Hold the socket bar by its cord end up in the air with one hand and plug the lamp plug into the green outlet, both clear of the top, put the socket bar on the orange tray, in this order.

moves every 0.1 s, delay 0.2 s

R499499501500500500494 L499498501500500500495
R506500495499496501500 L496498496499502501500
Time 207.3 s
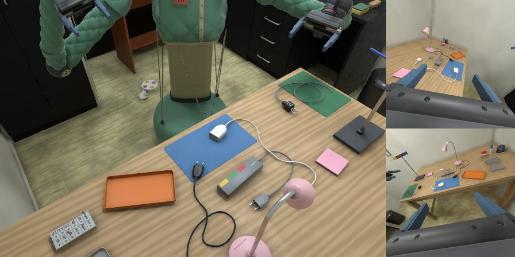C548 R415614466565544439428513432110e333700537 L589624458435522427425497566110e674676595

R517502485498490504487 L491496488498505503491
R530506473498482506500 L485494478498508505500
R540508463497475508494e513486454 L480493469497512507495e515468465
R539508464496476508500e519489451 L479494469497511507500e517458467
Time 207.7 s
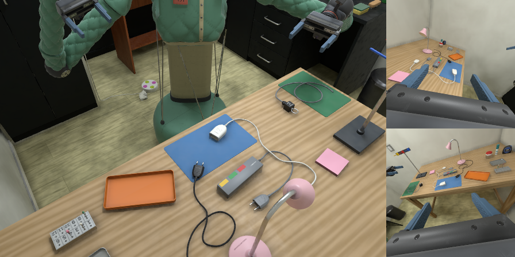C548 R422615460571547447437508423097e334697530 L586623453430518431429495571101e676673588

R533506471496480507500e520492458 L483496475498508505500e512467470
R526505478496483505500 L485497481499506503500e503488469
R524505480496484505494 L485497482499506502495e496505464
R524507477496485505500 L483499480500505501500e489520459
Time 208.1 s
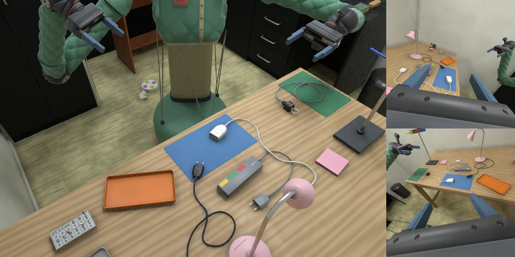C548 R436619446579553468463499407091e341693513 L578622441420511441440492579096e681660576

R526509474495484505500 L481502478500504499500e482531454
R527511472494483505494 L479503476500503498496e475539450
R531515468492480505500 L476506473502502496500e472537446
R535519463490477506493 L472510469503501493495e477518445
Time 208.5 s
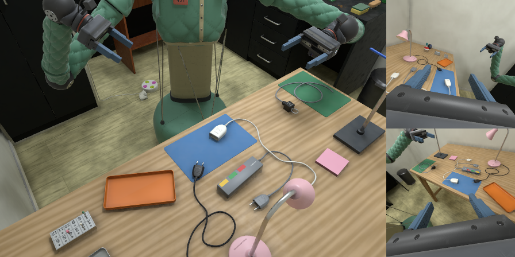C548 R449624433580558485490489401079e351691499 L570624430416512446445492583087e674671559

R539524458488475506500 L469515466505498488500e485498447
R539527457486476505494 L469519467506495484495
R539529456486475506500e536488467 L469523468507493481500
R537529455487474508494e527474464 L472527468509492480496
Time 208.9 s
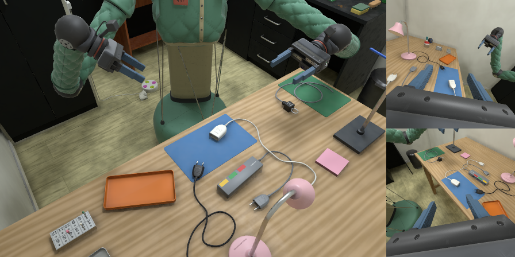C548 R463633418578563501522475406066e366689485 L559630417420527446443495582077e667673538

R534527454489475510500e530467461 L477528468510492480500
R534527451490474512494 L482530467511493480495
R532524451492475514500 L490531468513495481500
R529521451494475517500 L497532469515497481500
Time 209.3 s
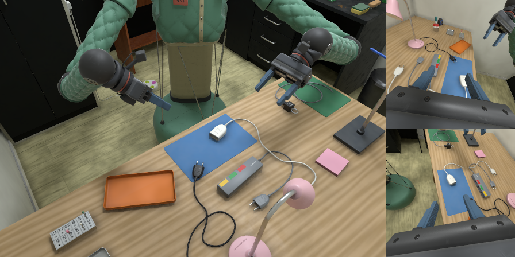C548 R479646398565574519558467426054e380677469 L549642403437554444435502576068e659668517

R526520452495476518500 L503533470516499482500
R526520452495475519500 L507535471516499484500
R525524454495476520500e565441468 L507536475514499487500
R523527457496478519500e565440475 L503534481510500491500
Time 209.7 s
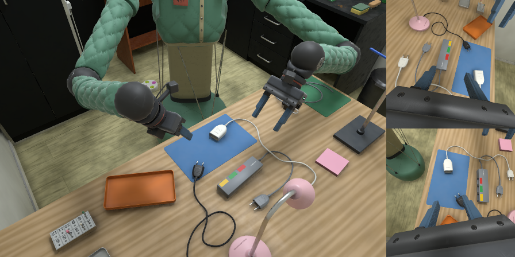C548 R491656377535588532587482455054e402657453 L550657390455579458433501574068e650663501

R515527469496484514500e551456484 L500528488506500494500
R507526485497491508500e530475492 L497521493
R499519496498497504500e513491498 L497511498
R498508500e509496500
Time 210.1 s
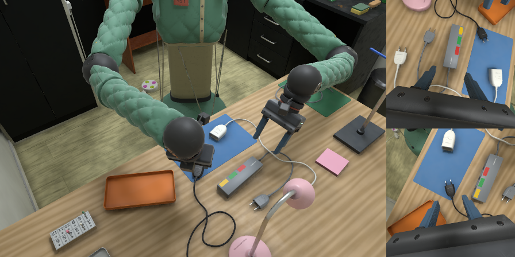C548 R498668364509593535598499478054e419639446 L551670383463587467433500574068e644664495

L498499501
hold
L499499501
hold
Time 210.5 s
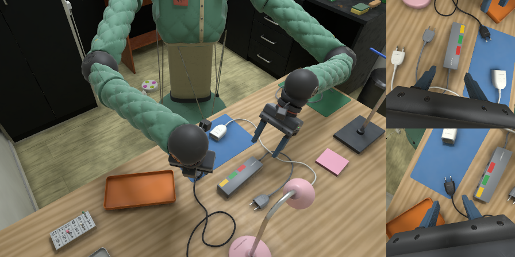C548 R498670364507594534598500478054e419638446 L550671383463587466433500574068e644665495

R499498502
R498497503 L498496502
hold
hold
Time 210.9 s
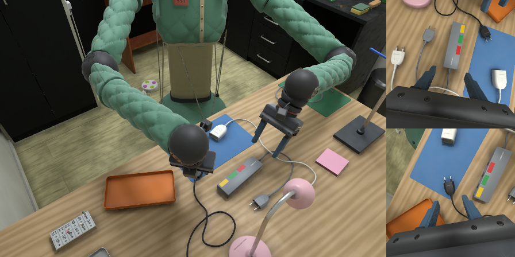C548 R498670364507594534598500478054e418638446 L550671383463587466433500574068e644664495

L499498501
R499498501
hold
Le499495496
Le504486497
Le507478497
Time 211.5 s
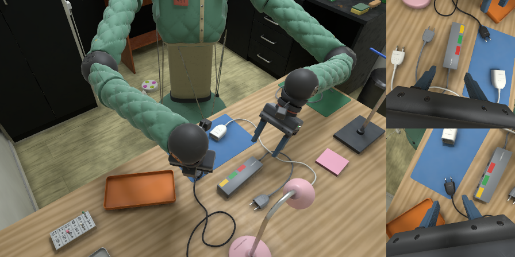C548 R498670364507594534598500478054e418638446 L550671383463587466433500574068e645663495

Le508475497
Le506479497
hold
hold
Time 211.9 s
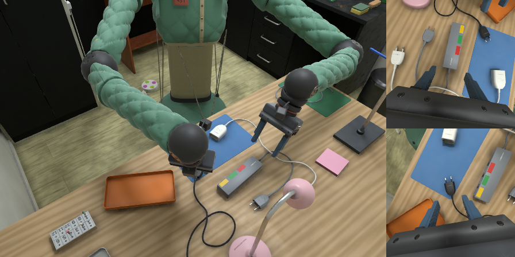C548 R498670364507594534598500478054e418638446 L550671383463587466433500574068e649653495

hold
hold
R500507505e505500500 L496506498
R500516508e500499500 L492515495
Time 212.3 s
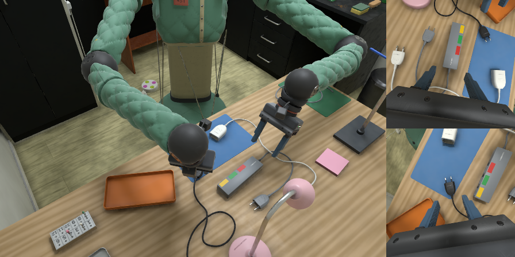C548 R498670364507594534598500478054e418638446 L550671383463587466433500574068e650652496

R500522509e498500501 L489521493
R501521508e500499501 L490520492
R502521509e500498501 L492519493
R501518508e501496500 L492517494
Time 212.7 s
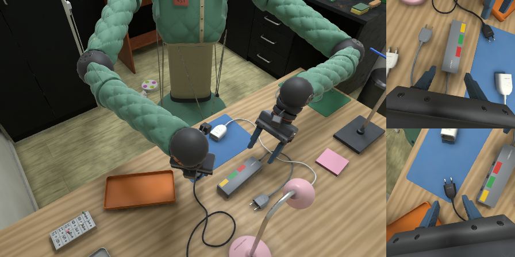C548 R498678367507594534598501478054e414638446 L547679380463587467433500574068e647656494

R500515507 L492514495
R500512506 L493512496
R500507504 L496506498
R500501502 L498501500
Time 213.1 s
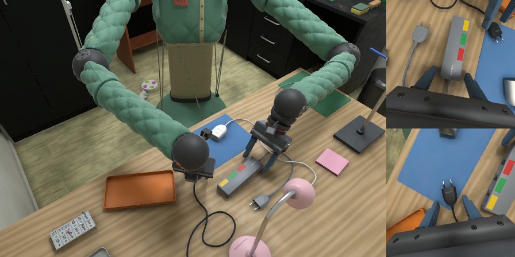C548 R499686370507594534598501478054e411638447 L544685378463587466433500574068e644659492

hold
R499498502499501500460 L499498501500500500460
R499499501499501500460 L499498501500500500460
R499499501500500499460 L499498501500500500460
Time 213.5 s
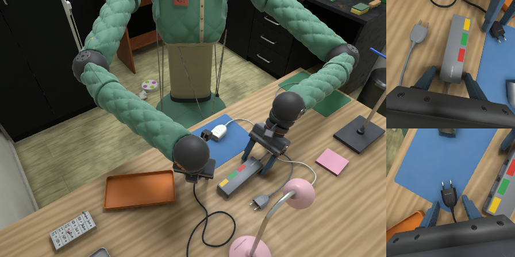C548 R499686370507594534598500478054e410638447 L544686377463587466433500574062e643659492

R499499501500500499460 L499498501500500500460
R499498501500500500490 L499498501500500500490
R499498501500500500490 L499498501500500499490
R499498501500500500490 L499498501500500499490
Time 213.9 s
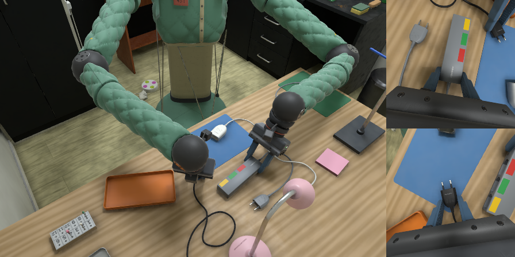C548 R499686370508594533597500478033e410638447 L543686377463586467433500574046e643660492

hold
L499498501500500500500
hold
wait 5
R500498501
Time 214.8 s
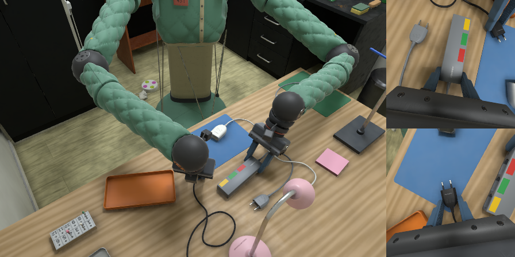C548 R499686370508594533597500478033e410638447 L543686377463587467433500574046e643659492

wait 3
R499486501 L499494501
R499472501500501500500 L499490501
R498460502500507500500 L499486501
R497460503500513500500e498481498 L499485501
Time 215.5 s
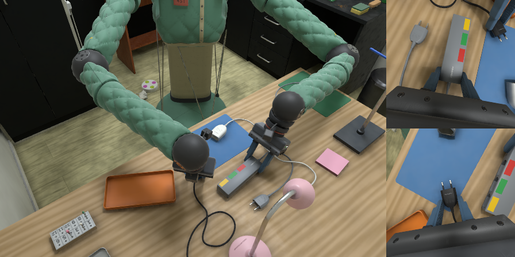C548 R499681369508594533597500477033e410636447 L543685377463587467433500574046e643659492

R495470502500519499500e491481499 L498482501
R494484502500523499500e488492501 L497481501500499500500
R494493502501525499500e487501503 L495479500500498500500
R495494502501526499500e488506503 L493479499500497500500
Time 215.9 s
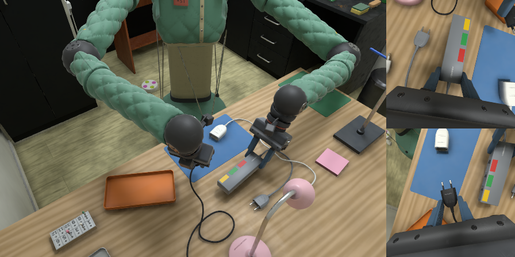C548 R498670370517594530587500450033e403628447 L543678377463587466432500574046e643656490

R495493501500526499500 L490479499499496500500
R495493502500525499500 L488480499499494500500
R494493502500524499500 L485482499500493500500
R494493502500525499500 L483484498500492500500
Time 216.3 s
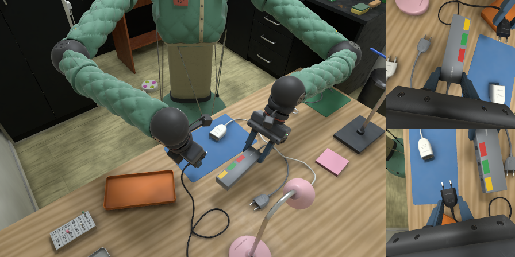C548 R496667370528594522563500422033e394630449 L539670377466586463427500569046e641654487

R493494501500525500500 L481486498500492500500
R493494501500525500500 L481487498499491500500
R494494501500525499500 L483489498499491500500
R494493501500525499500 L483490499500492500500
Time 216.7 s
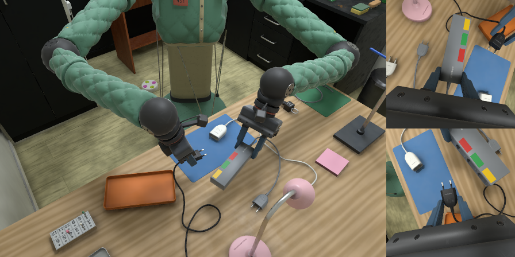C548 R494666370533594512536499407033e385630452 L533666376470587460421500561046e636652483

R493493501500524499500 L485491499500494500500
R493493501500525499500 L486491499500494500500
R492493501500526499500 L488492499499494500500
R493493501500525500500 L490493500499495500500
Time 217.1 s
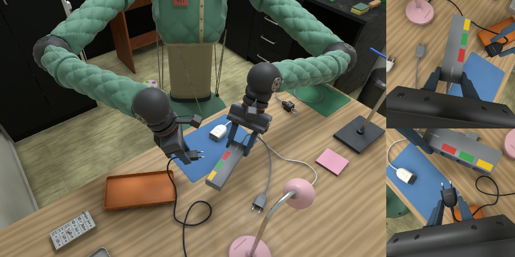C548 R491664370537593500501499400033e378629455 L527663375474587457415500553046e632651478

R493494500500524500500 L493495500500497500500
R496494499500524500500 L494496500500498500500
R504494496500519500500
R513494492500514500500 L499498501
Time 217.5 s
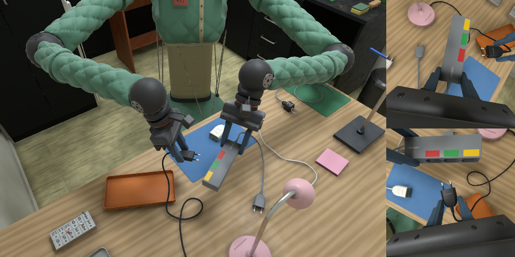C548 R489662370534593487466500406033e373628457 L523661374476586456412500548046e629650476

R519496490500508500500
R518498491
R511499495
hold
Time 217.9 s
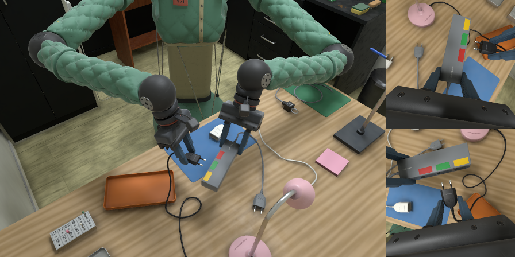C548 R495661366532593483454500411033e379626454 L523661374476586456412500548046e629650476

hold
R498498502500501499500 L498497501
L499498501
R499499501500500500500
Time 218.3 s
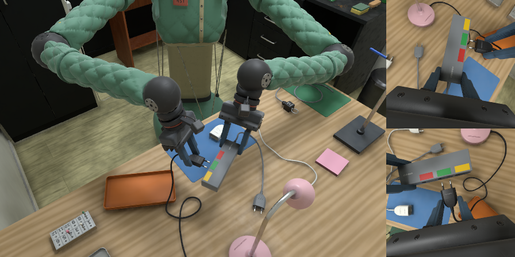C548 R496661366533593483453500412033e380626454 L523661374476586455412500548046e629650476

hold
R500498501
R500498501
R500498501
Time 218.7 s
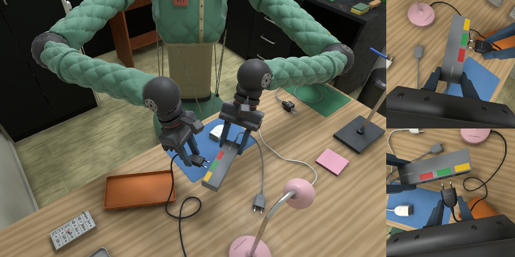C548 R496661366533593483453500412033e380626454 L523661374476586456412500548046e629650476

R500498501 L500498501
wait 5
R502498499500501500500
R505498497
R508498496500501501500
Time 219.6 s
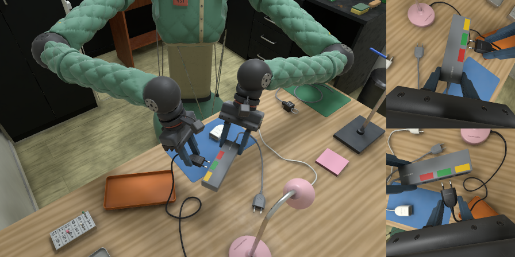C548 R496661365533593483453500412033e381626454 L523661374476586456412500548046e629650476

R509498496
R510498496
R509498496
R509498496
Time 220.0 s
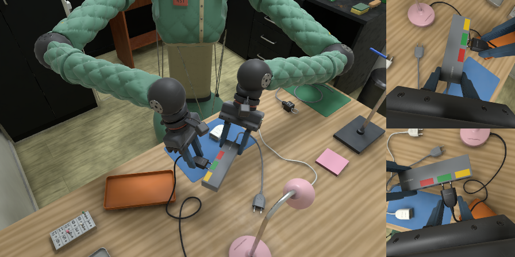C548 R500661363532593483452500412033e385625452 L523661374476586456412500548046e629650476

R508498496 L498498502500501500500
R508498497 L497498502500502500500
R508498497 L496497503500504500500
R507498497 L495497504500506500500
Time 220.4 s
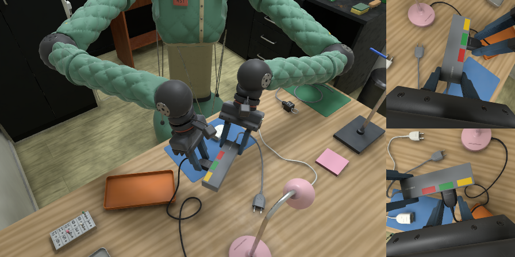C548 R503661361531593483452500412033e389625451 L523661374477586455412500547046e629650476

R506498498499500499500 L494498504500506501500
R506498498 L492498505500507501500
R506498498 L491498506500508501500
R506498498
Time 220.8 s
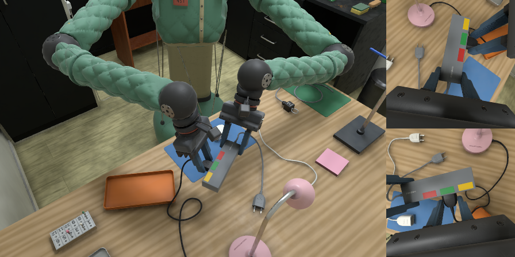C548 R505661360531594483452500412033e391625450 L523661374476586456413501549046e629650476

R504498499
R502498500 L494497504501504501500
R501498501 L496497503501501501500
R500498502 L498498502500499501500
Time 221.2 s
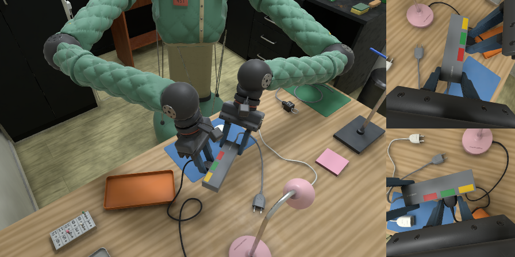C548 R506661360531594483453500412033e392625450 L523661374476586456413501550046e629650476

R499498502 L500498500500497501500
R498498502 L501498500500496501500
R497499502 L502498500500496500500
L502498499
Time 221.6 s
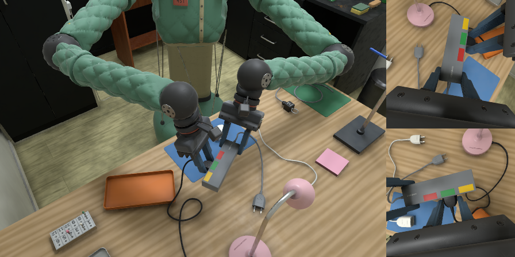C548 R506660360532593482452500412033e391625450 L523661374476586456412500548046e629650476

hold
R497498502
hold
hold
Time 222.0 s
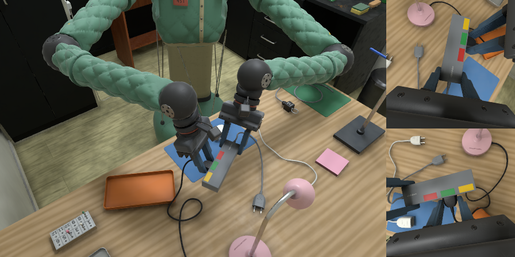C548 R506660360532593482452500412033e390625450 L523661374476586456412500547045e629650476

R498499502 L501498500500498500500
R499499502500500501517 L500498501500499500500
hold
L500497501499500499500
hold
R497496502 L499498501
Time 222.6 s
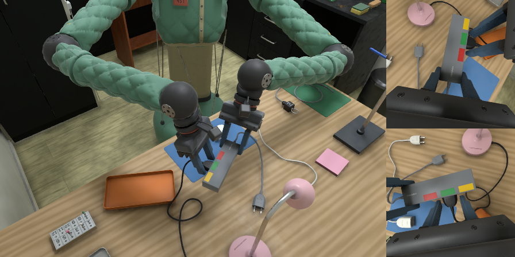C548 R506661360532593482452499412050e391625450 L523661374476586456412500547045e629650476

R491488505
R481479510500500499500 L497498500500501501500
R468472517499500498500 L486498497500506501500
R457471523499500497500 L474499493500512500500
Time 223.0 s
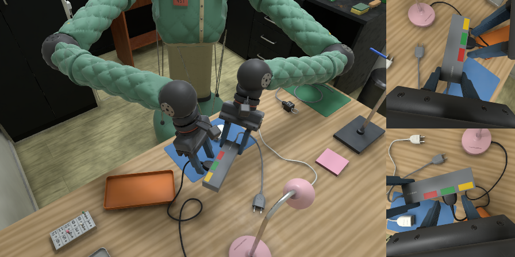C548 R504658361532593482452499412050e387624451 L523661374476586456412500548045e628650476

R449472527498500496500 L460501488499518500500
R448478529498500495500e451501524 L453501485499522500500
R449480528498500495500e451501527 L449502484499525501500
R453481526499499496500 L449501484499525501500
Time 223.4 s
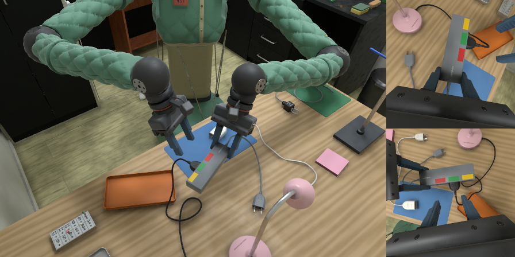C548 R486647371536591479452499412050e366622461 L511662370468586461423500564045e618650469

R463486521499499497500 L449502484499525501500
R474489515 L448501484499526501500
R488494508500500499500 L449503484499526501500
L452507485499525501500
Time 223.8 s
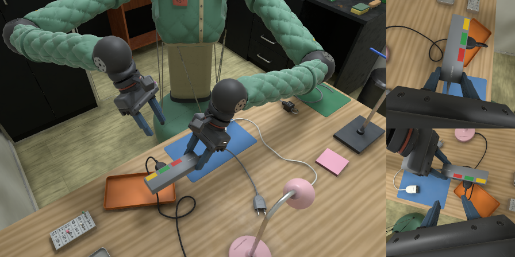C548 R468641381541588477452499412050e350622471 L487664362454586477455500589045e600649460

L459517487499522501500
L469526491499516501500
R501498502 L483527496499509500500
L494522499
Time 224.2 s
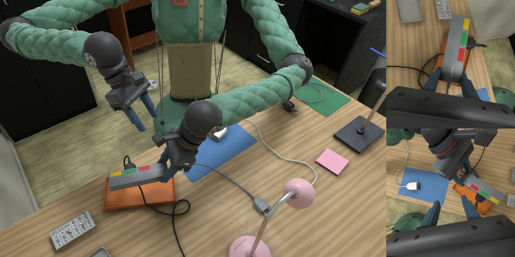C548 R466640381541588477452500412050e349622472 L471669357449586491483500599045e580649454

L500511501
hold
hold
hold
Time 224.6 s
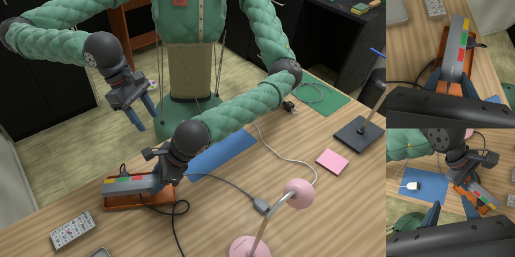C548 R466640381541588477452500412050e349621472 L467677356449586493488501599045e578651455

L501498501
R501498501
L502498501
R502498501 L503498501500501501500
L503498501
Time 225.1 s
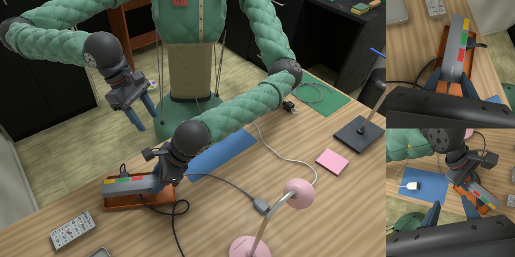C548 R466640381541588478452500412050e349622472 L468677356449586493488501599045e578651455

hold
R501498501 L501498501
hold
hold
L501504502
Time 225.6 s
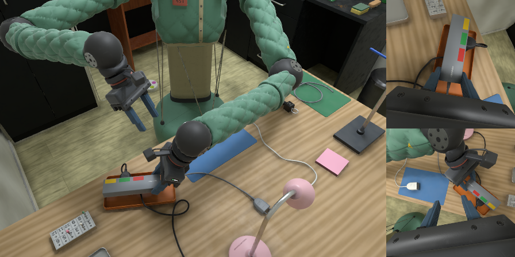C548 R467640381541588477452500412050e349622471 L468678356448585494489500599045e578652455

L502510503
L502512502
L501510501500501501500
L500509502
L501507502
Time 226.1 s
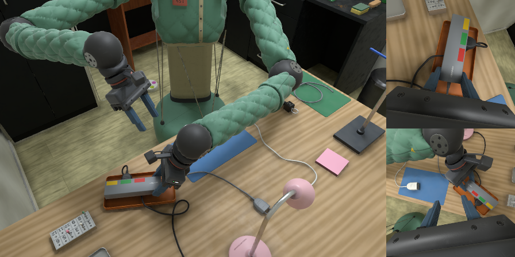C548 R467640381541588477452500412050e349622471 L468682356448585494489500599045e578654455

L501503501
hold
hold
L501498501500500500500
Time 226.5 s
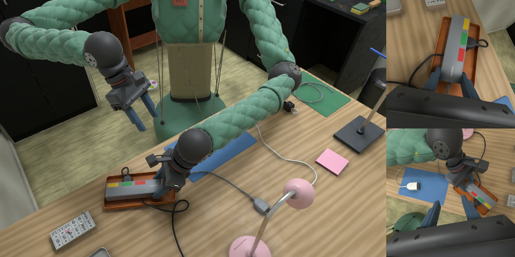C548 R467640381541588477452500412050e349622471 L468684356447585494490500599045e578656456

hold
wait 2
L501498502
hold
hold
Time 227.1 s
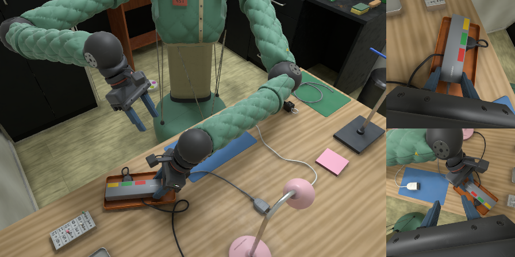C548 R467640381541588477452500412050e349622471 L468684357447585494490500599045e579656456

L501498501
L501498501500500500511
hold
hold
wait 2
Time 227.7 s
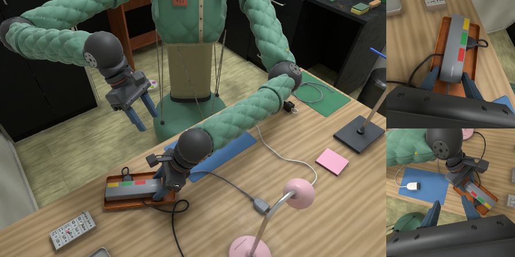C548 R467640381541588477452500412050e349622471 L468684357447585494489500599056e579656456

L503492501
L507481501500500499505
L513467502
L518457504500500500506
L522455504
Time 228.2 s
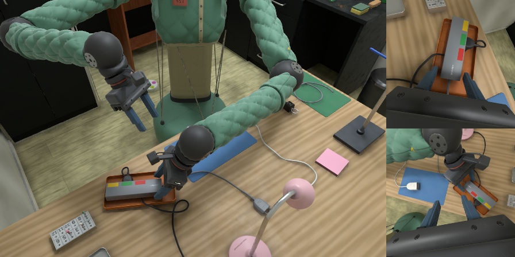C548 R467640381541588478452500412050e349621471 L471678357448585494489500599061e581652455

L523454503500500500503
L518462503
L514471503
L508483503
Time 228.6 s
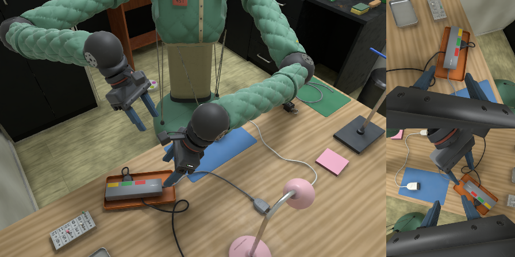C548 R467640381541588477452500412050e349622472 L480659358448585494489500599070e587644455

hold
L501497501
hold
hold
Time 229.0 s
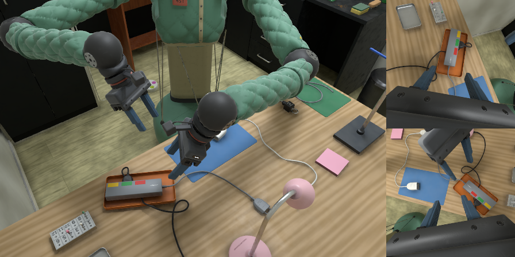C548 R467640381541588478452500412050e349622472 L481656358448585494489500599070e589642455

hold
hold
hold
L500498502
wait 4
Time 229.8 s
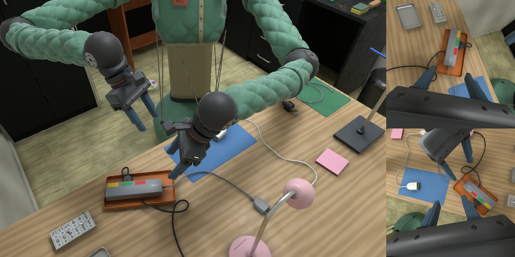C548 R467640381541588477452500412050e349622472 L481656358448585494489500599070e589642455

hold
hold
hold
hold
